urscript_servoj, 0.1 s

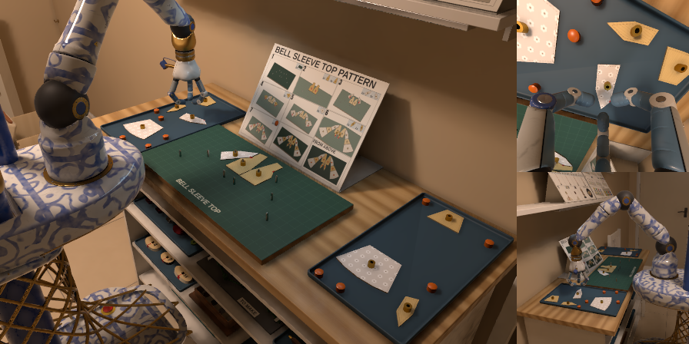R joints -25 37 -1 97 1 46 32, 509 198 68, 0 0 -100, 99 -15 0, 27, tips 0 -21 132, 18 10 133, -18 11 133. Torso joints 508. Base. Camera -215 -976 693, 55 63 -55, 75 -66 0
servoj([-0.4326, 0.6434, -0.0208, 1.6874, 0.0122, 0.8100, 0.5627])
rq_move(207)
set_thumb([0.000, -0.021, 0.132])
set_index([0.018, 0.010, 0.133])
set_middle([-0.018, 0.011, 0.133])
set_torso([0.508])
set_base([0.000, 0.000, 0.0000])

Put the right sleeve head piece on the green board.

servoj([-0.4663, 0.6770, -0.0711, 1.6794, 0.0572, 0.7877, 0.7390])
set_thumb([0.000, -0.022, 0.133])
